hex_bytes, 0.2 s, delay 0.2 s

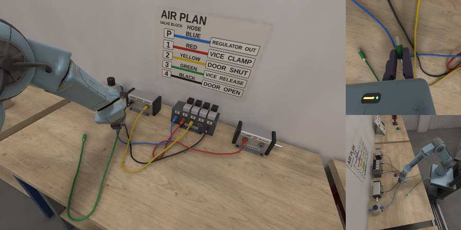R -170 474 544, 0 85 53, 100 -3 5, 13. Base. Camera 571, 5 60 79, 100 -8 0

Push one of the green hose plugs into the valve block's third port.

818A4881B76C8078AEFFF800800800
